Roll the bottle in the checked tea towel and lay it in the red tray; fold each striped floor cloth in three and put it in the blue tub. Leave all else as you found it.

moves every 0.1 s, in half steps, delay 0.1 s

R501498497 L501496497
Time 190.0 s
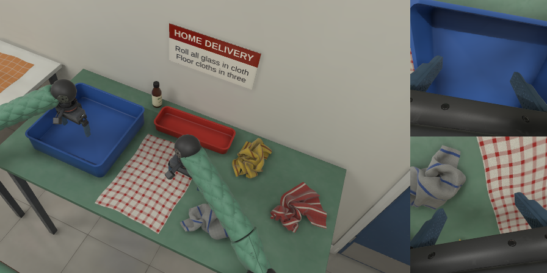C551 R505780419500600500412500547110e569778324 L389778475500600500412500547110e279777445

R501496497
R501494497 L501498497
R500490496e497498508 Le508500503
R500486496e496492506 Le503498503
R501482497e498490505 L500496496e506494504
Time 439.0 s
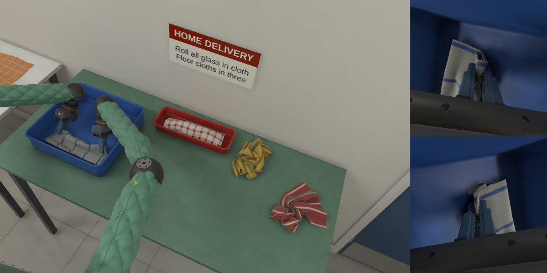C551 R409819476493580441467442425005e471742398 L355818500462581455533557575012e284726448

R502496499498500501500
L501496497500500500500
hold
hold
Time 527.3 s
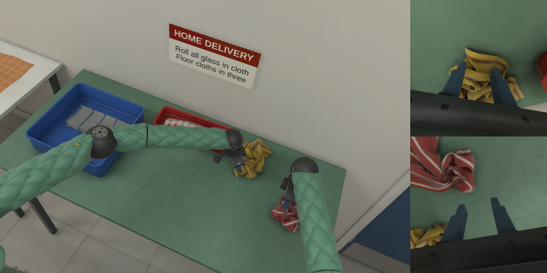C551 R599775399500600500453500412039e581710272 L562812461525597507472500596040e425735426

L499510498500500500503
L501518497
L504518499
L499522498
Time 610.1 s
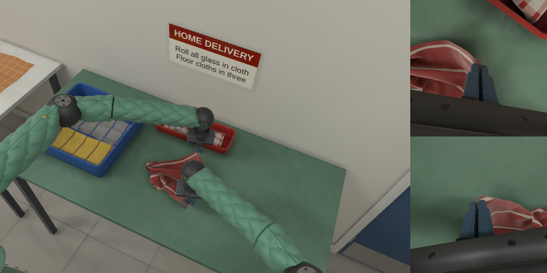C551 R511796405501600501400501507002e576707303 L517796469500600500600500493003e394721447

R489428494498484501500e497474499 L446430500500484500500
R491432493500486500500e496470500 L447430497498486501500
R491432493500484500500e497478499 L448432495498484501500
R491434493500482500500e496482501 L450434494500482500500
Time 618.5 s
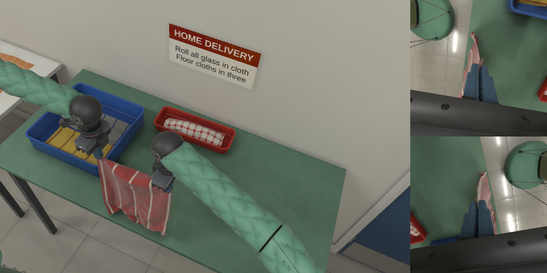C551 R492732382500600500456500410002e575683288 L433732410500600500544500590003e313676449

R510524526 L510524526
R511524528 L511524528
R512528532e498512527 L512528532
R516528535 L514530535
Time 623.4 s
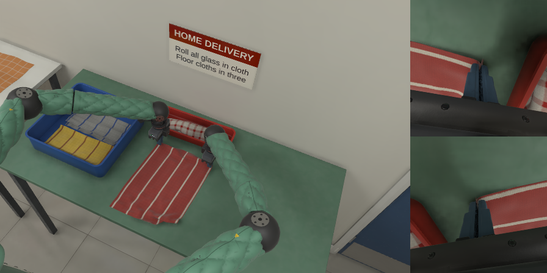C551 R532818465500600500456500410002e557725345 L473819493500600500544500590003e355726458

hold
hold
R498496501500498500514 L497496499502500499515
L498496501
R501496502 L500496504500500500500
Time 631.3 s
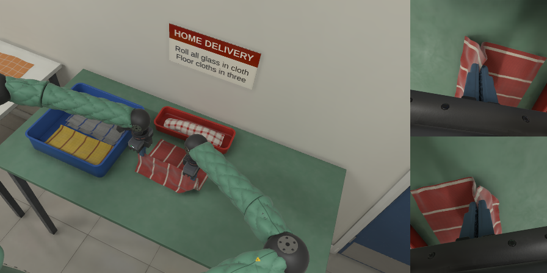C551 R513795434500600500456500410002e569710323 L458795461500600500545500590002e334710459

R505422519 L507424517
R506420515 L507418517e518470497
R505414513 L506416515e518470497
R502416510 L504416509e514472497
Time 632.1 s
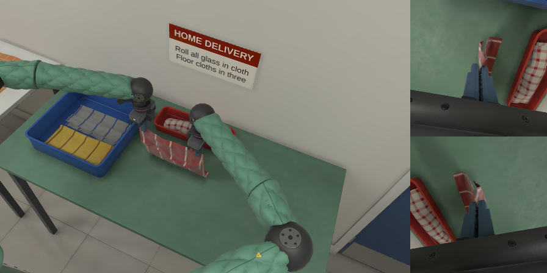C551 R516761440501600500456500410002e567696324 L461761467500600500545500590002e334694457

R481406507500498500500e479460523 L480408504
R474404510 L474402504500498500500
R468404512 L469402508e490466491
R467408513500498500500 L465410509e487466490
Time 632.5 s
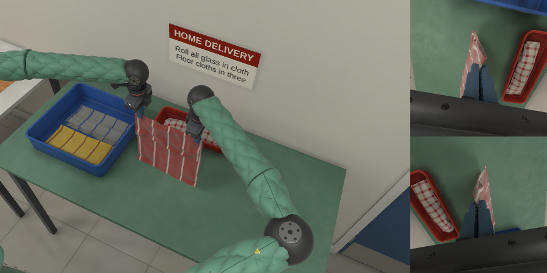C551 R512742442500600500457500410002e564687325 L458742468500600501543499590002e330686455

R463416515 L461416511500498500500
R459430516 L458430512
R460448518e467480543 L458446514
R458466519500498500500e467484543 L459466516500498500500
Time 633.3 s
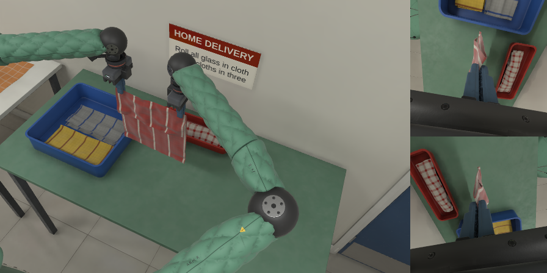C551 R496720451501600501458501409002e553675337 L440720476501600501542499591002e316679451

R430494534504500499500 L428492535504498499500e457516495
R425494538504500499500 L422492537e455520494
R421494540504498499500 L422492537504500500500e454518492
R420494542504498499500 L421494540e453518490
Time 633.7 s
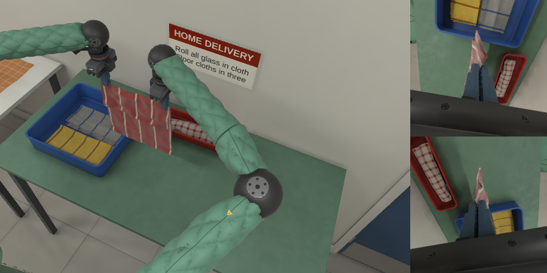C551 R481719459502600503459503409002e544673348 L425719484502600503541496591002e302681448

R420494542504500499500 L419494540504500499500e453518489
R419496540504500500500 L417494539504498499500e454520488
R420496538504500500500 L420494538e459520488
R427496537504500499500 L424494536503498501500e463518489
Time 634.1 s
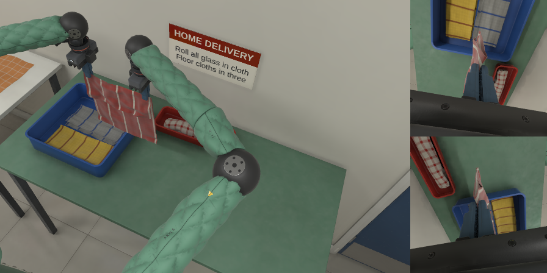C551 R463718469503600505459506409002e532671360 L407718494503600506541494591002e289684444

R427496537504498499500 L426496536504500500500e463520489
R431496533504498499500 L431496533e468518489
R434498530504500499500 L434496530502500499500e473518491
R436502529 L436500529e475518491
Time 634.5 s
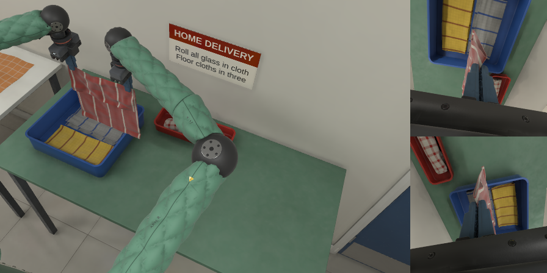C551 R447718478504600507460508409002e519670370 L391718502503600508541492591002e278687440

R434508528 L434506530e475520491
R430514530 L432514529e475522491
R434518528 L434516528e477522492
R437524525 L437522525e477524492
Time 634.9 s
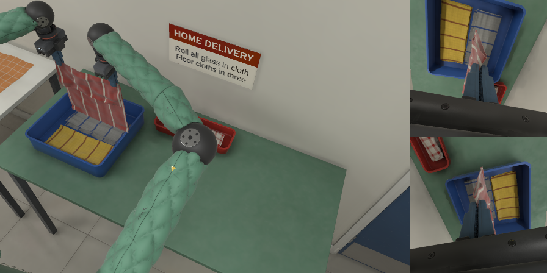C551 R432720485504600507460509409002e506671378 L376720509504600508540491591002e270690437

R444524522 L444524522e483522494
R457526517 L457526517e488520496
R469528510 L469526510
R483530505 L483528505
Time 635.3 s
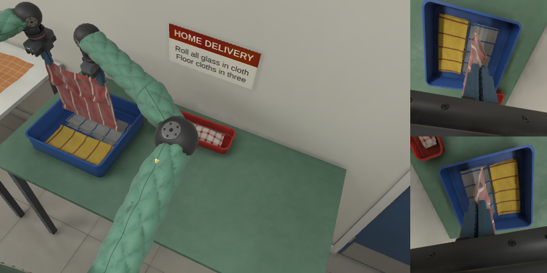C551 R420727491504600508460509409002e496675385 L364726515504600508540491591002e264694434

R492530501 L492530501
R495534498 L497534499
R497536497 L497536497
R499536496e484530515 L497534497
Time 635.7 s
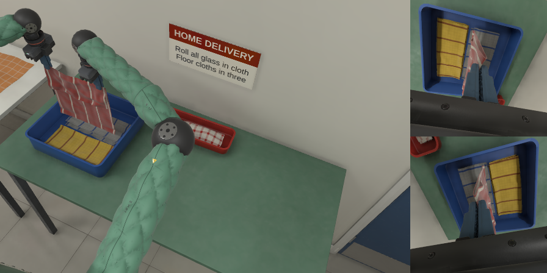C551 R417734492504600508460509409002e494679387 L361734517503600508540491591002e261698433

R499532496e485526512 L499532496
R499520498 L500522496
R501512497 L501510497
L501502497
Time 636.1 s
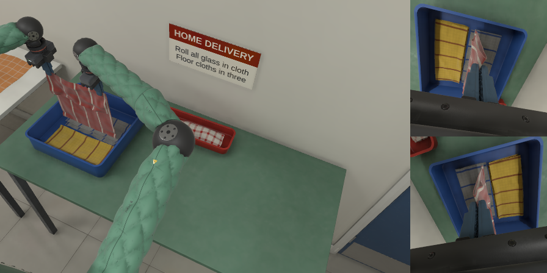C551 R416741492504600508460509409002e494682388 L360741517503600508540491591002e260700432

R502500495
hold
hold
hold
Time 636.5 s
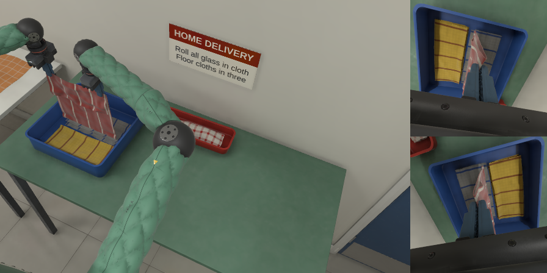C551 R416742492504600508460509409002e495682388 L360742517504600508540491591002e260701433

hold
R503496497 L502494495
R505496496 L504494494
R504496494
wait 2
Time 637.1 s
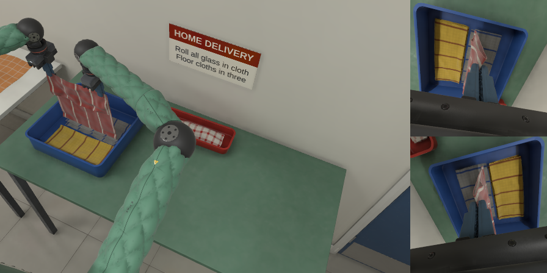C551 R417742492504600508460509409002e495682388 L361742516503600508540491591002e260700433

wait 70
R501500497 L501500497
R501504497 L501504497
R503512497 L501512497
R503518497 L503518497e509504507
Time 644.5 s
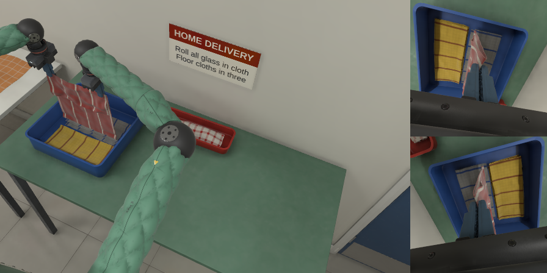C551 R417743492504600508460509409002e495683388 L361743516504600508540491591002e260701433

R502524499 L504524499e509504507
R503524501 L503526501
R503524501 L503526501
R503524503 L503526503502500499500
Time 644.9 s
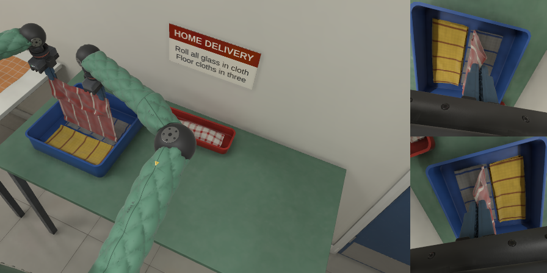C551 R417748492504600508460509409002e495686389 L361748517503600508540491591002e260701433

R504522505502500499500 L507522506
R507520508e479522513 L507520508504500499500
R510518513504500499500 L510518513
R510518520 L509516518504500499500
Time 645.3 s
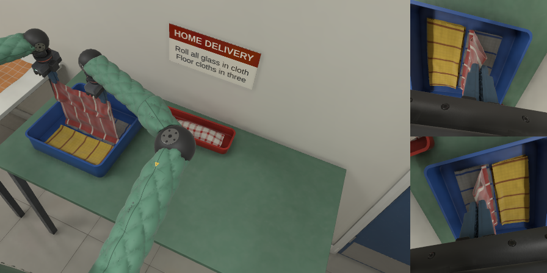C551 R418754494505600508460509409002e495689390 L362754519504599509540490591002e261703434

R511520522504500499500 L511518522
R513520521506500498500 L511520522504498499500
R513522521 L513522521504498499500
R513524521504500500500 L513522521504500499500
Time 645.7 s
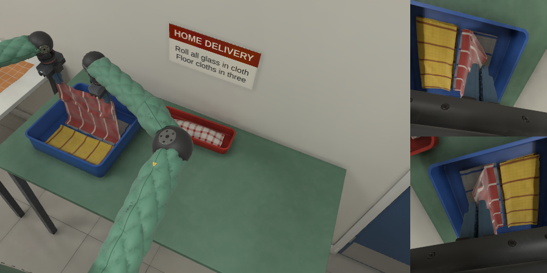C551 R420759499506599511460512409002e493692391 L364759524505599511540488591002e264705436

R513524521 L511522522504500499500e529504519
R513524523504500499500 L511524522504500499500
R511526522504500499500 L513524523504500499500
R511528523506500498500e464532518 L513528523504500499500
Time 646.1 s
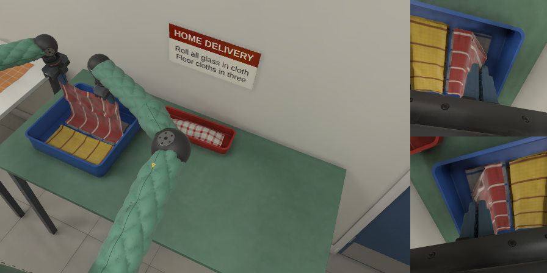C551 R423765505506599513460514409002e492696392 L366765529506599513540486591002e267705438

R513528523 L511528523504500499500
R513526523504500499500 L511526523506500498500
R513528523504500499500 L513526523
R513526523506500498500 L514524525506500498500
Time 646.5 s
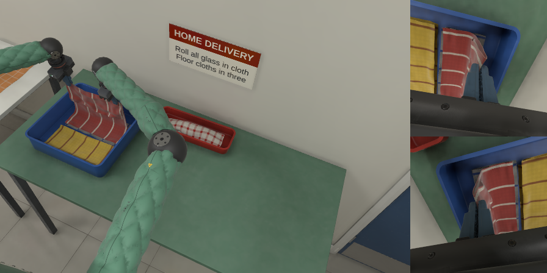C551 R425772511507599515460517410002e489700394 L369772535507599515540483590002e271708440

R513524523506500498500 L513524523506500498500
R513524523506500498500 L511526523506500498500
R511526522506500498500 L511524523506500498500
R511526523506500498500e455536516 L513524523506500498500
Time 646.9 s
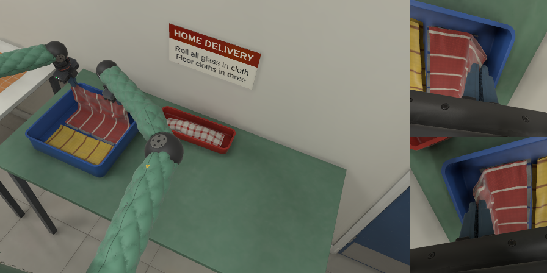C551 R428778516509598518461520410002e486705396 L372778541508598518539480590002e275710443

R513524523506500498500 L513526523506500498500
R513522521506500498500 L511524523506500498500
R512522519506500498500 L511520522
R509518518 L510516515504500499500e538514520
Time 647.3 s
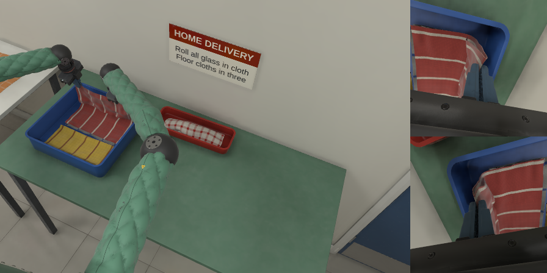C551 R431784522510597521461524411002e483709397 L374785547510597522539476589002e279713445

R507512512504500499500 L506510510504500500500e532510515
R504504505 L504502505e526508511
L502498499502500499500
L501496497
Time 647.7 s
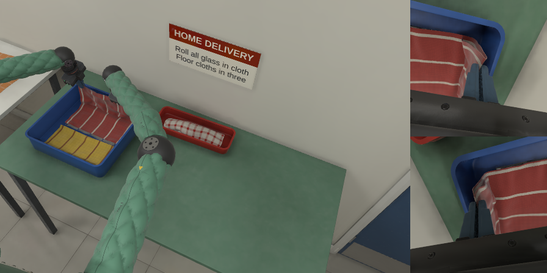C551 R432788526511597523461526412002e480712398 L376788550510597524539474588002e281713446

R500498496
hold
hold
hold
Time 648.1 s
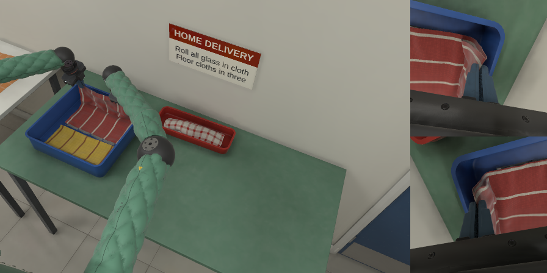C551 R432788526511597523461526412002e480712398 L376788550511596524539474588002e281714446

hold
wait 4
R500494494 L500494496
R498492490 L499492492498500501500
R497490486498500501500 L497490486
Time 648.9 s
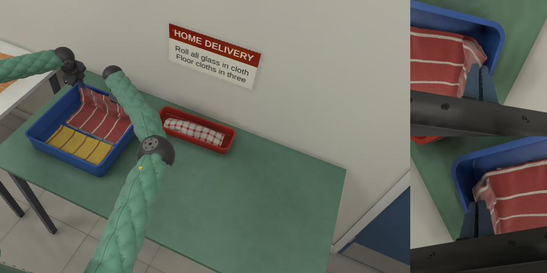C551 R432788525511597523461526412002e481712398 L376788550511596524539474588002e281713446

R495490483496500501500 L495490481498500501500
R493492477496500501500 L491492478496500501500
R492496475496500501500 L491494478496500501500
R492502475 L493500477
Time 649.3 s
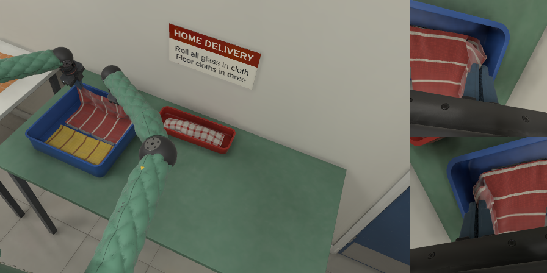C551 R430787522510597521461524411002e482711397 L374787547510597522539476589002e279713445

R492508475e486514503 L492506475
R492512475 L492512473
R490512476 L490514474
R492518473 L490516476
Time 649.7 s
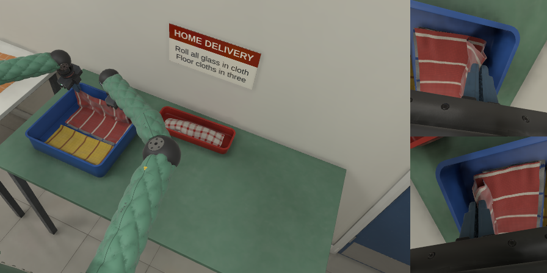C551 R429789518510597521461523411002e485710396 L373789542510597521539477589002e276713443

R492518473502500499500 L492516475502500499500
R492518475504500499500 L492518475
R492518475 L490518474502500499500
R490518476504500499500 L492518473504500500500
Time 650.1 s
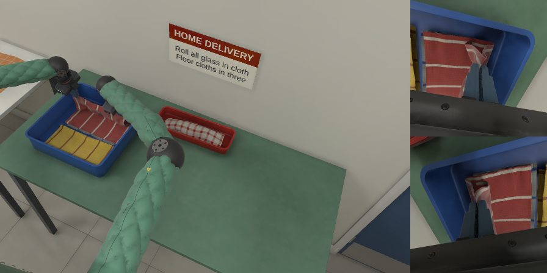C551 R427794513511597522461524411002e488711396 L370794538510597522539476589002e271715441

R490522474503500497500 L492520475506500500500
R492524473505500496500e482516509 L490524476506500500500
R492524475505502496500 L490524476506498500500e500512500
R490522476505502496500 L492524475506498500500e500506500
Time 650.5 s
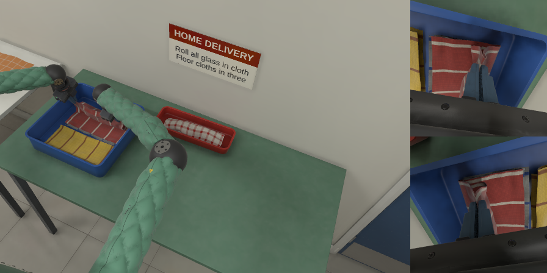C551 R424799508513596524462527412002e490711395 L368799533510596525539473588002e267717439

R492524475504500494500 L492522475506500500500e497510499
R492524475504500494500 L490524474507500502500
R492524473505502496500 L492524473509500501500
R490524474507502495500 L492522475508498499500
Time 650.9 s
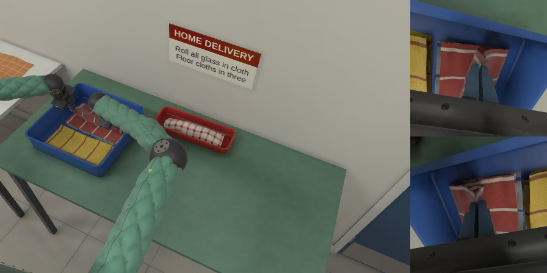C551 R422805504517595527462532413002e490711395 L366805528509595530538469587002e263718436

R492522475508500493500 L490522476508498499500
R492522475508500493500 L490522476511498500500
R493518477506502493500 L493520477511498500500
R491516478506502493500 L493516477509500501500
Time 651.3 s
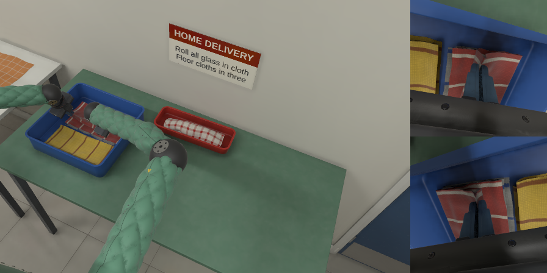C551 R420811499521592532463538415002e490711395 L364810524509593537537463585002e259721433

R492514480504502494500 L492512480509500501500
R495510483504502494500 L495508483506498500500
R497506486504502494500e475508508 L497506486506498500500
R497502488 L498502490
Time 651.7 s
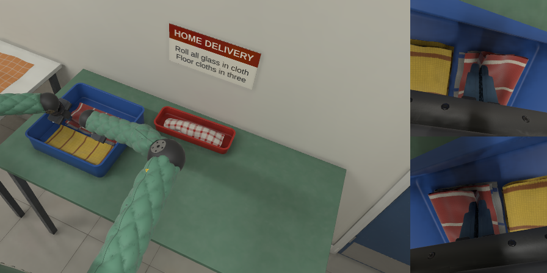C551 R419814495526590534463542417002e489711395 L362814520509590542536458583002e256722431

L497500493503500501500
L500496496
R501496497502500499500
hold
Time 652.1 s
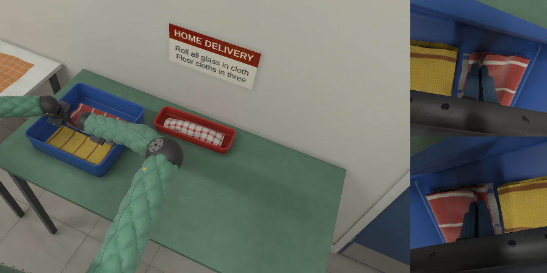C551 R418815494527590535464543418002e488710396 L362815519508589544536456582002e256723431

hold
R500496494500500500515 L498496494500498500514
R499496492500500500511 L499494492500498500512
R497494488 L497492488
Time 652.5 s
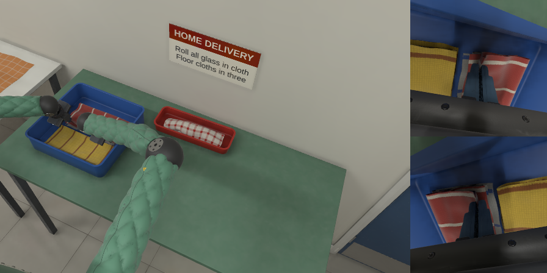C551 R418815494528589536464544418002e487710396 L362815518508589544536456582002e255723431

R497492486500500500507 L497492486502502499516
R494492485 L496492484
R493492483500500500513 L495492483500500500506
R495494483 L495494483
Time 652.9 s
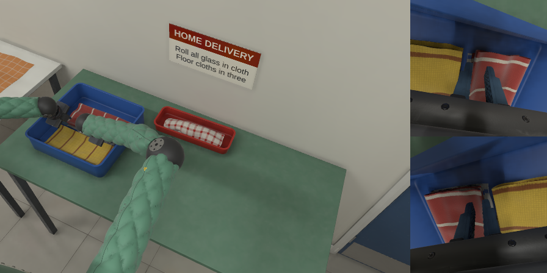C551 R417814492528589536464544418021e488709396 L361814516509589544536456582021e254723429

R496494484500500500504 L496494484500500500503e503496503
R497494486 L497494486
R497494488 L496494489
R498496490 L496496489
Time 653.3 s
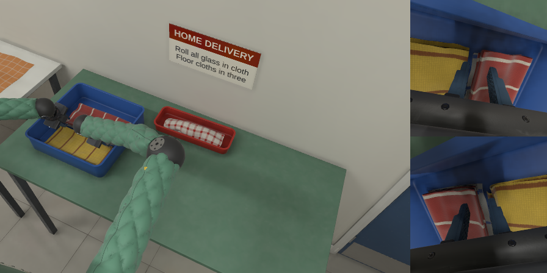C551 R416814489528589536464544418030e488708395 L360813514509589544536456582030e252722428

R496492491499500503504 L498490490498500501504
R495484487497500503500 L497484486494500502500
R495478481495500504505 L495476481492500501506
R493468477491498506500 L493466477492502501500
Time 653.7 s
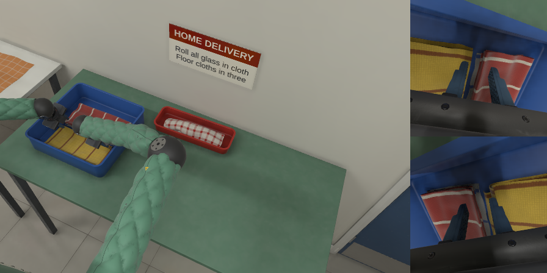C551 R415812487526590535464543417034e490707395 L359812512508590543536458583034e251721427

R492458475490498508507 L490456476490502502507
R494446474490498508500e512486493 L487444477486500503500
R496436474488500509507e510484494 L487436477484500502507
R498426473487500510500e514484492 L487426479484502502500
